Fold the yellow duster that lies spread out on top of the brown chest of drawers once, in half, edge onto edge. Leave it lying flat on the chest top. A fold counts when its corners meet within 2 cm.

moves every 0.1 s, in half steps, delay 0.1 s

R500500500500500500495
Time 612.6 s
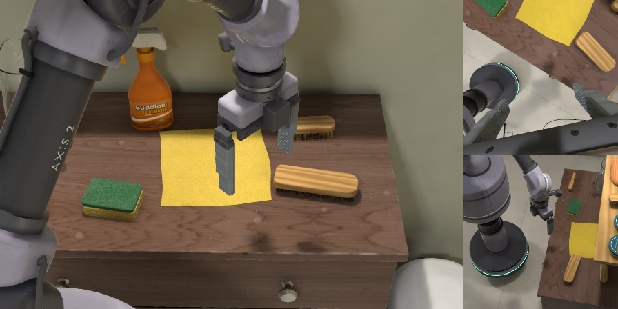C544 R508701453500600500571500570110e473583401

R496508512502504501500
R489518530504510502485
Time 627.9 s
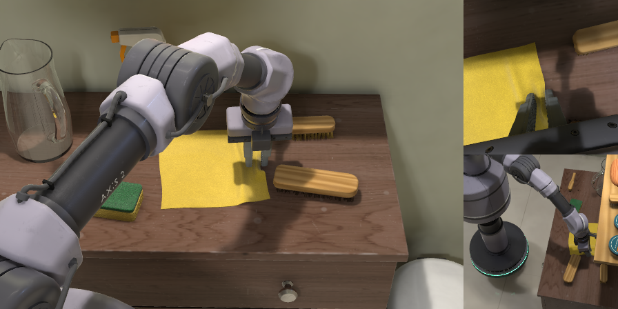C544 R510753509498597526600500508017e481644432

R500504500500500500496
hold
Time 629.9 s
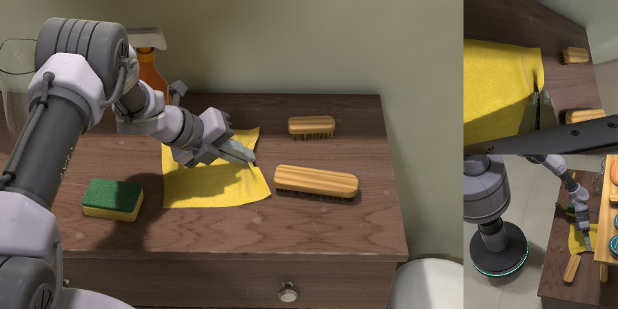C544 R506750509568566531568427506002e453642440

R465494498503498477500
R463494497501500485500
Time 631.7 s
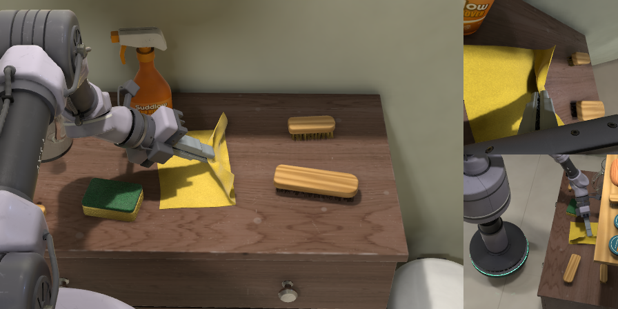C544 R488747507569565532567426505002e441637440

R497500501499500502500
hold
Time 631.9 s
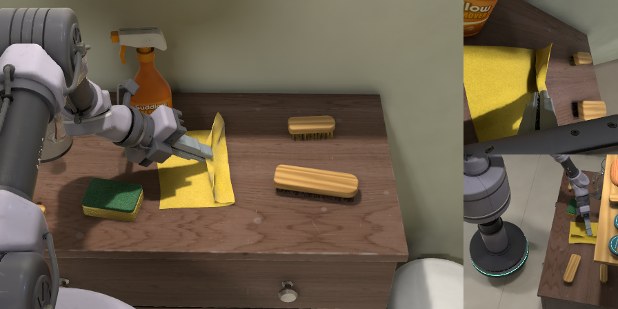C544 R487747508568566532568427506002e441637440

hold
hold
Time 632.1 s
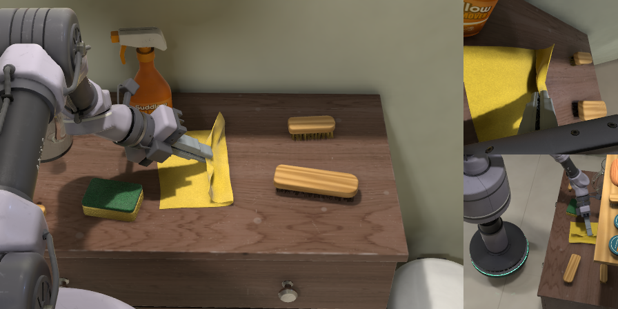C544 R487747508568566532568427506002e441637440

hold
hold
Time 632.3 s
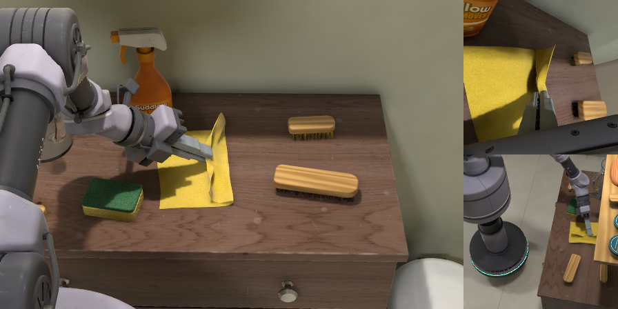C544 R487747508568566532568427506002e441637440

R491500500500494504500
R481500497500486509500
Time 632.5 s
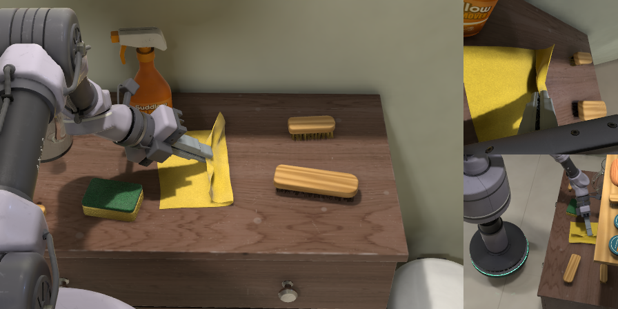C544 R487747508568566532568427506002e441637440

R475502496499484511500
R472502497498484513500
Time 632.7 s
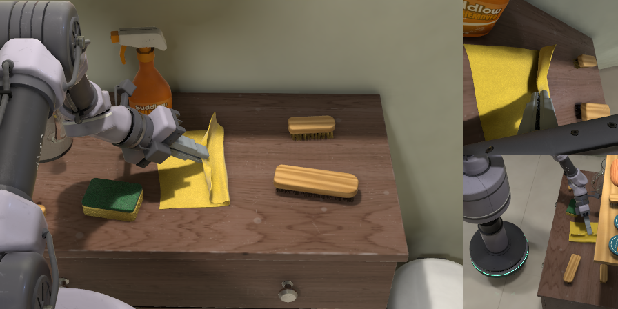C544 R485747507563568536570429510002e441634440

R470502498496486516500
R472500497496488516500
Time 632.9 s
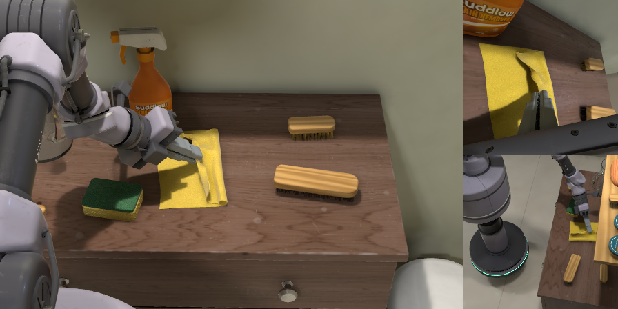C544 R481747507558571539573433515002e442631439

R477502497495492513500
R485502499497494510500
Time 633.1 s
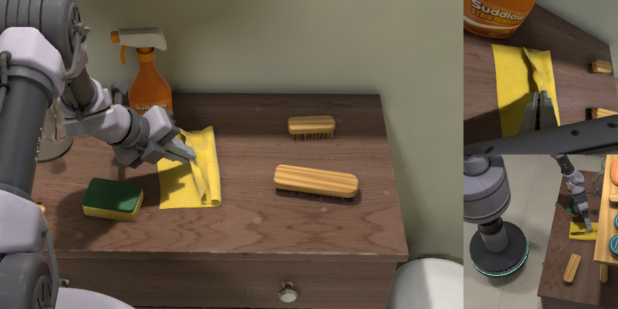C544 R479747507554574540575436518002e442628439

R491502500
hold
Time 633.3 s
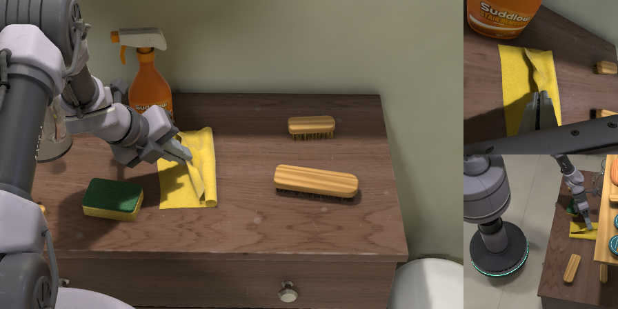C544 R477747507550577540577440520002e443627438

hold
hold
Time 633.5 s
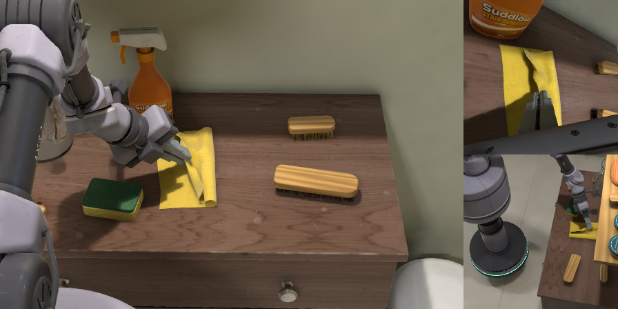C544 R477747507549577540577440521002e443627438

hold
R500500500497508505500
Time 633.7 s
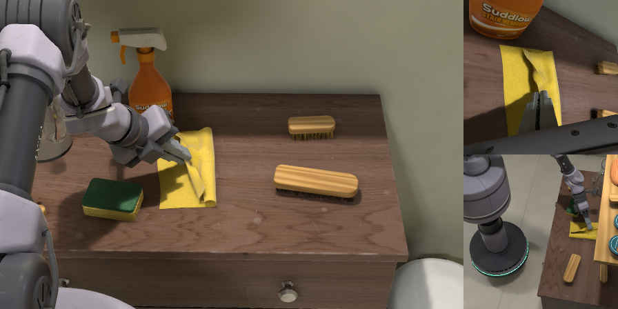C544 R477747507549577540577440521002e443627438

R498500499497518510500
R496500500497524514500
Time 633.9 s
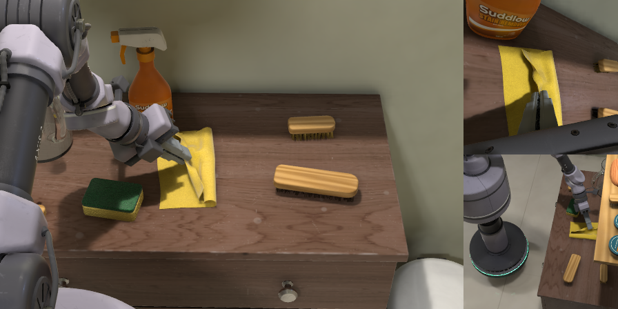C544 R477747507549579538579442518002e443627438

R494500499496526516500
R492500498498528517500
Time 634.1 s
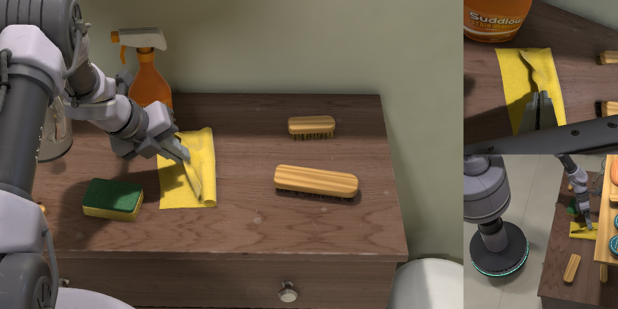C544 R476747507548582532584446510002e443627438

R492502498498528517500
R493502501500528518500
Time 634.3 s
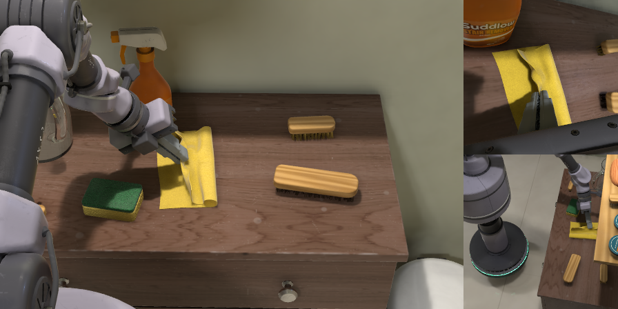C544 R475747507546585527588452501002e443627438

R494502499501528516500
R492500498501528516500
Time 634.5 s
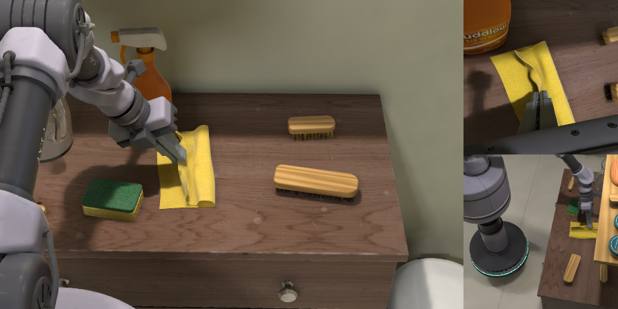C544 R474748507543587522590458492002e444628439

R492500498503528517500
R496500500504524515500
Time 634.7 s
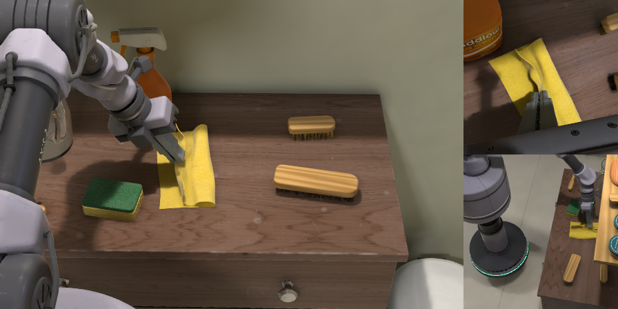C544 R473748506540590518591463482002e444629439

R496500500503522513500
R496500500504518511500
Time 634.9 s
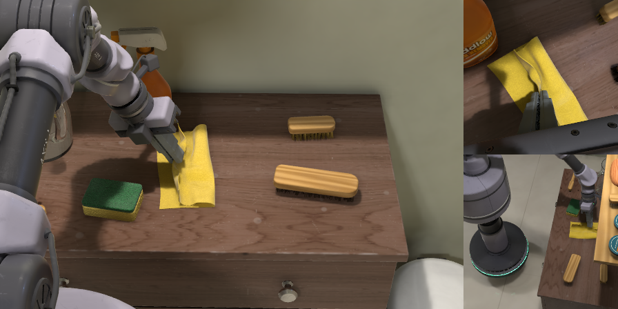C544 R473748506537591516591467475002e445629439

R496502500503512508500
hold
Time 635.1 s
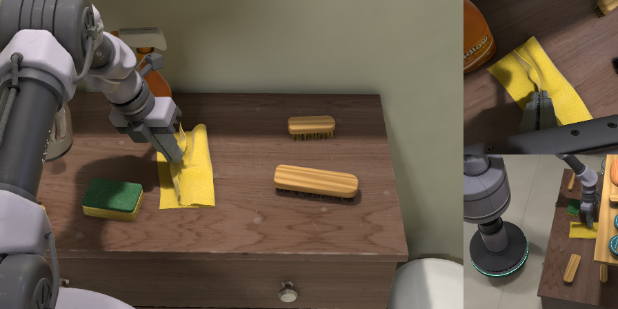C544 R472748506534593515590472467002e446629439

R500500500500502500500
R500500500500502500500
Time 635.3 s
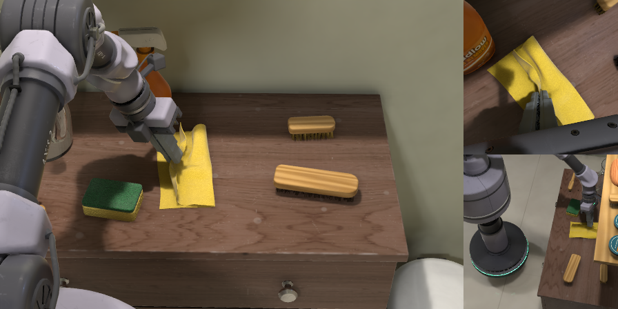C544 R472748506534593514590473466002e446629439

hold
hold
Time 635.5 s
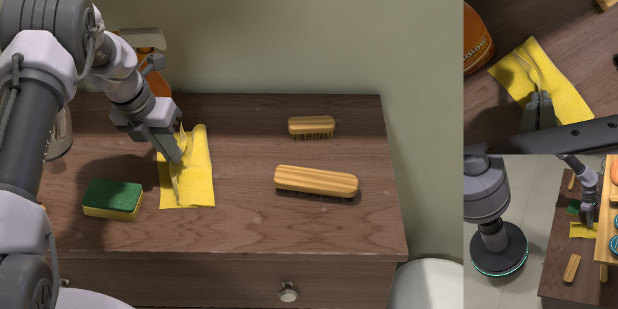C544 R472748506534593514590473465002e446630439

R496502498499492497500
R492504498499484493500
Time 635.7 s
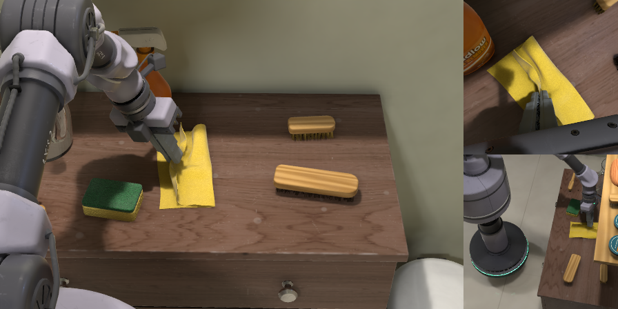C544 R472748506534593514590472466002e446630439

R489504499500478491500
R487506500499474493500
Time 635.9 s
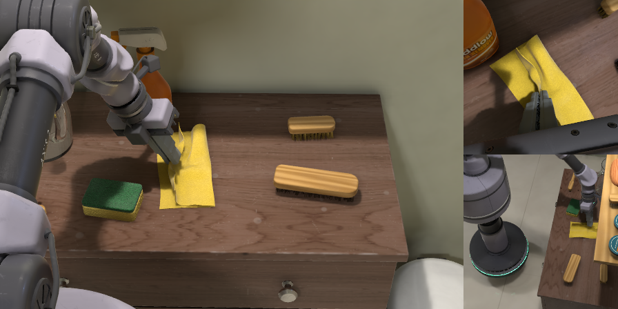C544 R471748506536592517591470473002e445629439

R487506500497474492500
R487506498497476492500
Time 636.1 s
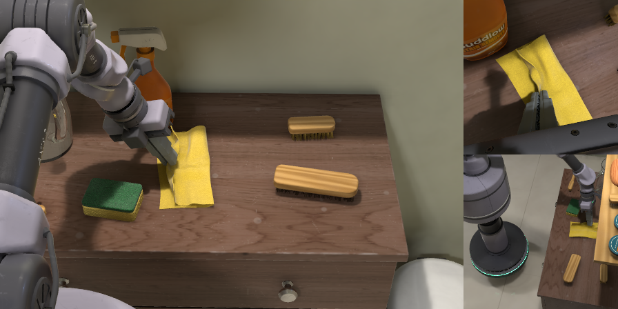C544 R470749506536591520593467482002e444628439

R490506497499480493500
R494504499500486496500
